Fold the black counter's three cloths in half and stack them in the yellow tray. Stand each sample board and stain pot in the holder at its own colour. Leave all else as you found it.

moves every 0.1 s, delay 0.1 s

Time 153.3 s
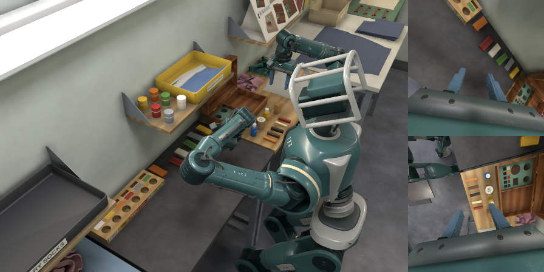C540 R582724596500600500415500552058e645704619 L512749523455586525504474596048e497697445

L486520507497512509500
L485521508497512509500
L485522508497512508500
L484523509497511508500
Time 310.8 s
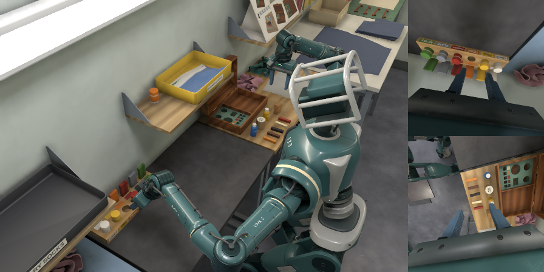C540 R582724596500600500415500552058e644704619 L445757464452582531446500416044e519724389

L530472508
L530471508500502499500
L530470509500502499500
L530470512500502499500
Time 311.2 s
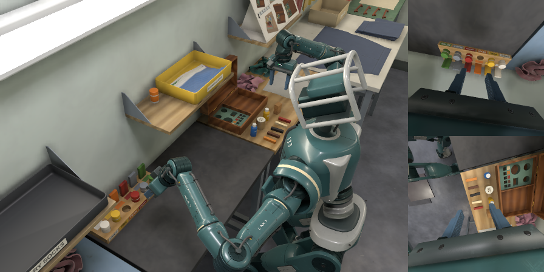C540 R582724596500600500415500552058e644704619 L459745467452582532444500417044e521723387

L529469513500502500500
L526469514500502500500
L524470515500502500500e490484512
L521470518500502499500e488481514
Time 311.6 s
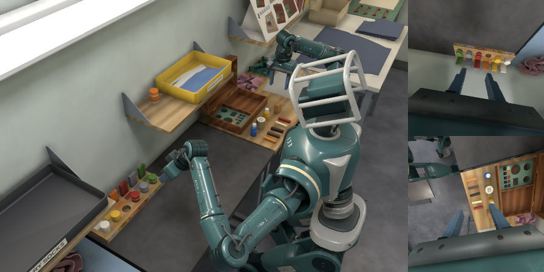C540 R582724596500600500415500552058e644704619 L471732472453582533442500419044e518720390

L519470520500502500500e487480517
L516469523500502500500e486478520
L515467525500502500500
L514465528500502500500
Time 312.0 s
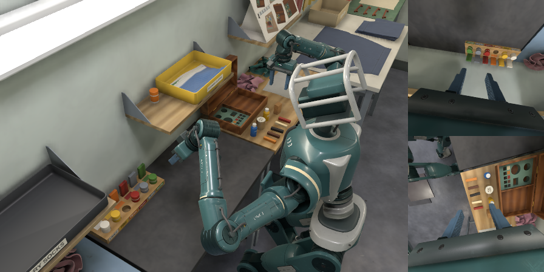C540 R582724596500600500415500552058e644704619 L480718481454582534440500420044e513711397

L514463529500502500500
L513464530500502500500
L512466530501503500500
L511470529
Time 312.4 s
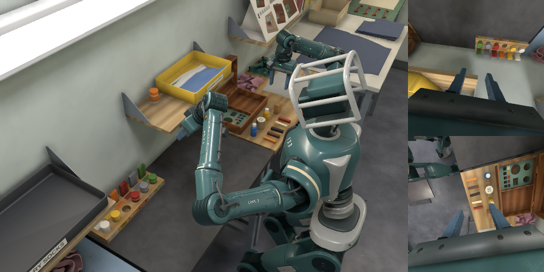C540 R582724596500600500415500552058e644704619 L486702493456582535437500422044e507699411

L509475526500502500500e500477526
L505483524500502500500e501482521
L501489522500502500500
L495494523
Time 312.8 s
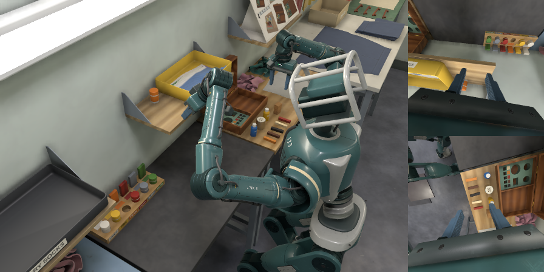C540 R582724596500600500415500552058e644704619 L490691505457582537435500424044e506689423

L489496525501501500500
L482497528
L477497530500501501500
L471497533
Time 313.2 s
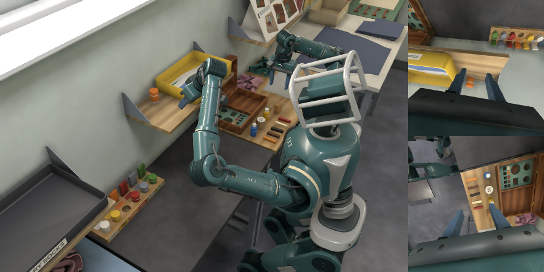C540 R582724596500600500415500552058e644704619 L485689516458582538434501425044e505686433

L466498534500501500500e499496533
L461498535e501496535
L460499533
L466500526501501501500
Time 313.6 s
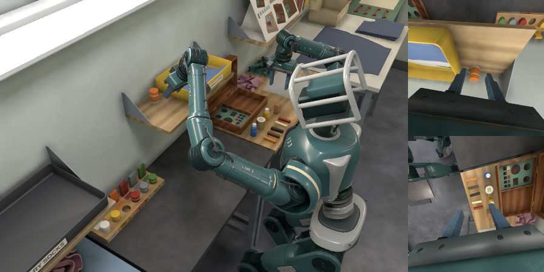C540 R582724596500600500415500552058e644704619 L470688531459583538432500426044e504684448

L475500518
L487499508
hold
hold
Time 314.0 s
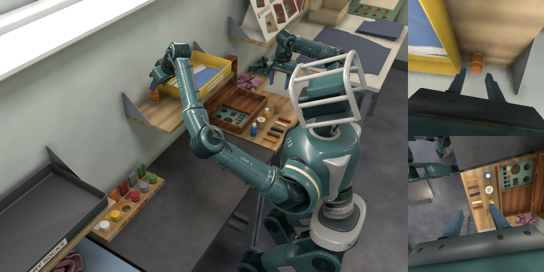C540 R582724596500600500415500552058e644704619 L459688539459582539432500427044e504685459

L500500500500500500500
hold
hold
L499502501
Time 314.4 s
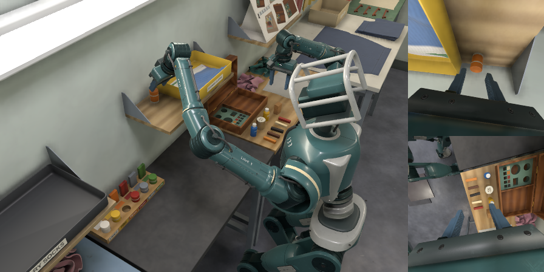C540 R582724596500600500415500552058e644704619 L459688539458582539432500427044e504685459

L498505502
L496509503
L495511504
L495512505
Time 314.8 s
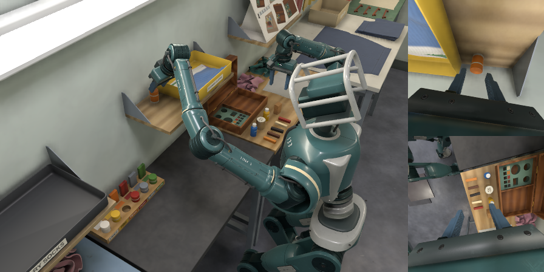C540 R582724596500600500415500552058e644704619 L458690540458582539432500427044e504686459

L495512505500500501500
L495511505
L495510504
L496508504
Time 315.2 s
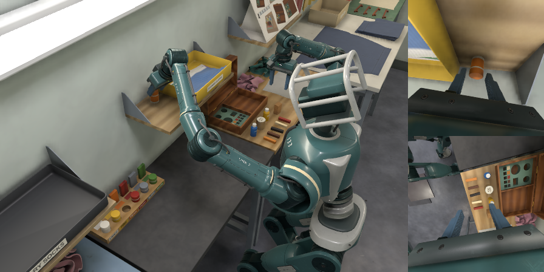C540 R582724596500600500415500552058e644704619 L456695542458582539432500427044e502688459

L497506503
hold
hold
L500500500
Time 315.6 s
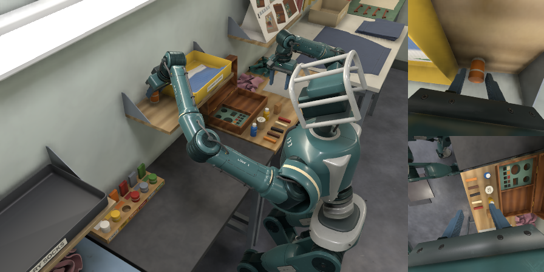C540 R582724596500600500415500552058e644704619 L455698543458582539432500427044e502690460

hold
L500500500500500500478
hold
hold
hold
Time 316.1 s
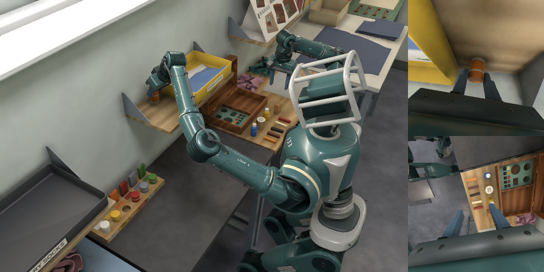C540 R582724596500600500415500552058e644704619 L455698543458582539432500427033e502690460

hold
hold
L501490499
L503482498
L511485493e505489494
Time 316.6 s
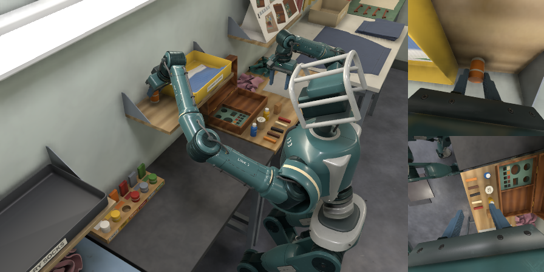C540 R582724596500600500415500552058e644704619 L455697543458582539432500427032e502689461

L518493488
L526497480
L533498475
L536498471
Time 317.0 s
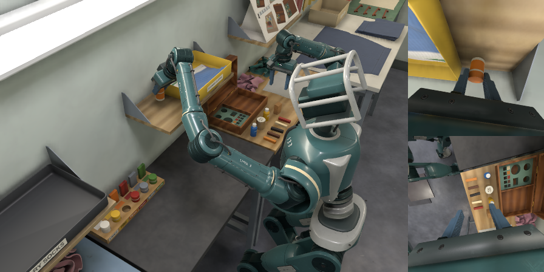C540 R582724596500600500415500552058e644704619 L462692538457582539432500427032e503686454

L536499470
L533500470500499499500e503499469
L529501469500498499500e504499470
L525502465499498499500e504502469
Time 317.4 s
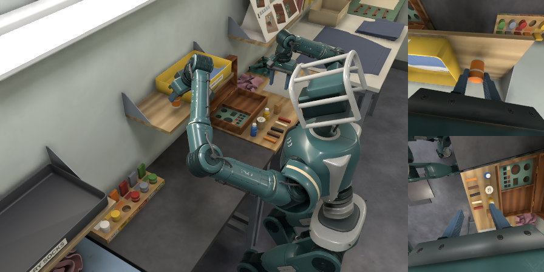C540 R582724596500600500415500552058e644704619 L478692525457581539432500426032e503686439

L522502462499498499500
L516503463500498499500
L510505466500497499500
L503509470
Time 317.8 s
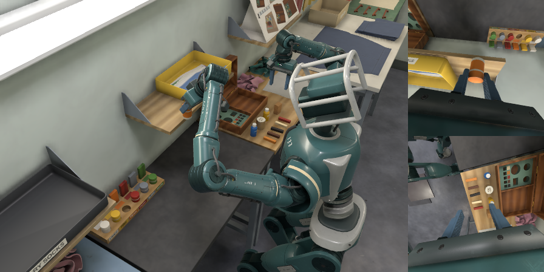C540 R582724596500600500415500552058e644704619 L487693510456582538435500424032e505689426

L497514474499498500500
L493522474499497500500
L492528474500497500500
L491533474500498500500
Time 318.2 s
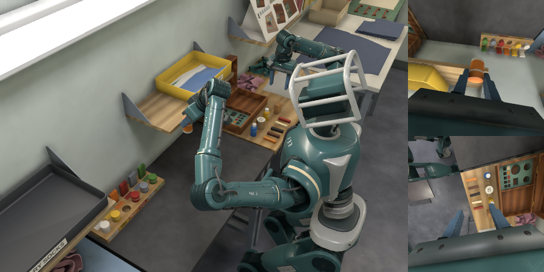C540 R582724596500600500415500552058e644704619 L487699498455582536438500422032e506695415

L491535475500498500500
L490536476500498500500
L489535478500498499500
L488533480500498499500
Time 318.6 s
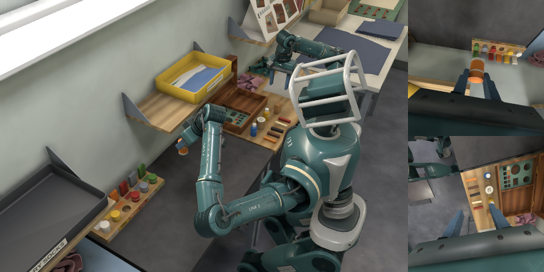C540 R582724596500600500415500552058e644704619 L483714487454582535440500420032e509707402

L487532482499498500500
L485533484499498500500
L483533486500498500500
L481533488
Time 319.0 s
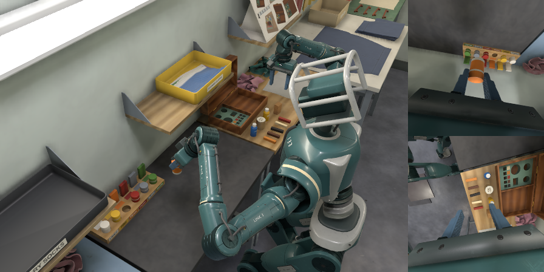C540 R582724596500600500415500552058e644704619 L477729479453582533443500418032e515717394

L478533489500498500500
L476533491
L476533493500498500500
L476531494
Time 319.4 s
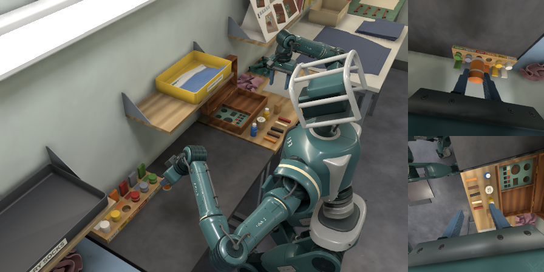C540 R582724596500600500415500552058e644704619 L467744474453582532445500417032e519722389

L475529496500498500500
L474527497
L474525498500499501500
L473523499500499501500
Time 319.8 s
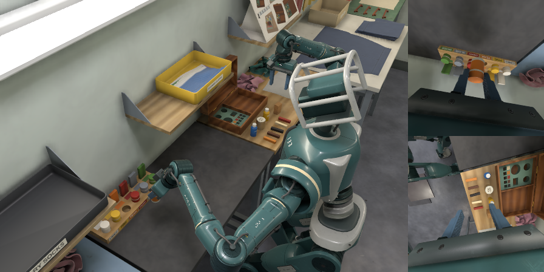C540 R582724596500600500415500552058e644704619 L456757472452582530447500415032e518724390

Re500501500 L470521502e489497511
L466519505500499500500
L464516507
L467518511
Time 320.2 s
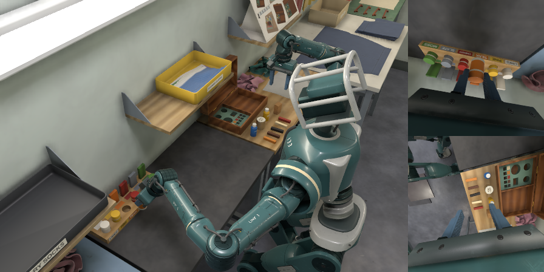C540 R582724596500600500415500552058e644704619 L443766472451582530448500415032e513723394

L469517514
L476514513
L485510509
L493504505
